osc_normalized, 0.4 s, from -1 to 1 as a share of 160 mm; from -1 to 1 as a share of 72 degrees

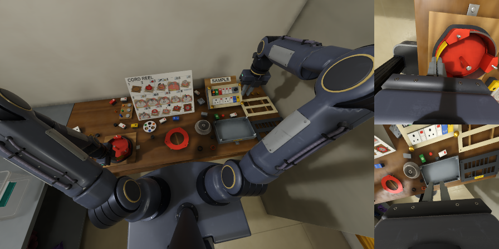R 441 -379 1118, 0 0 -100, -17 -98 0, 16. L 293 378 855, 0 0 -100, 100 0 0, 2. Base. Camera 38 -11 1588, 49 -8 -87, -16 -99 0

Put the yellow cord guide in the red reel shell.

[0.000, 0.000, 0.000, 0.000, 0.000, 0.000, 0.71, 0.003, 0.001, -0.044, 0.000, 0.000, 0.000, 1.00, 0.000, 0.000, 0.000]
